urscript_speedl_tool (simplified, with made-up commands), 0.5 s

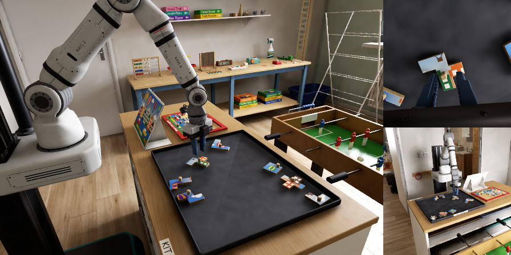R 4 475 804, 0 100 0, 74 0 67, 28. Base. Camera 536, -2 42 91, 100 5 0

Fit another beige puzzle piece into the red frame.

speedl(in_tool([-0.014, -0.012, 0.008, 0.01, 0.00, 0.04]), a=5)
rq_move(190)
set_base([0.000, 0.000, 0.000])
